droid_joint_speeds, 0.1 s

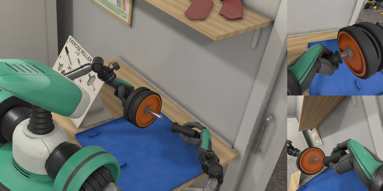R joints 15 57 -6 103 140 -41 -19, 506 -211 1139, 7 95 -29, 87 9 49, 22, tips 15 28 124, 25 65 125, 6 65 125, -10 43 56, -22 41 51. L joints 55 41 -36 102 76 -76 46, 517 83 1082, -25 -57 -78, -97 20 16, 0, tips 15 -43 122, 20 -52 123, 4 -47 122, -12 -52 119, -27 -51 109. Torso joints 304. Base. Camera -454 -726 2026, 65 50 -57, 66 -75 10

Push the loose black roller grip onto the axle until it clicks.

[-0.05, -0.46, -0.11, 0.12, 0.02, 0.23, -0.09, 0.92, 0.000, 0.000, 0.000, 0.000, 0.000, 0.000, 0.000, 0.000, 0.000, 0.000, 0.000, 0.000, 0.000, 0.000, 0.000, 0.00, 0.00, 0.00, 0.00, 0.00, 0.00, 0.00, 1.00, 0.000, 0.000, 0.000, 0.000, 0.000, 0.000, 0.000, 0.000, 0.000, 0.000, 0.000, 0.000, 0.000, 0.000, 0.000, 0.000, 0.000, 0.000, 0.00]
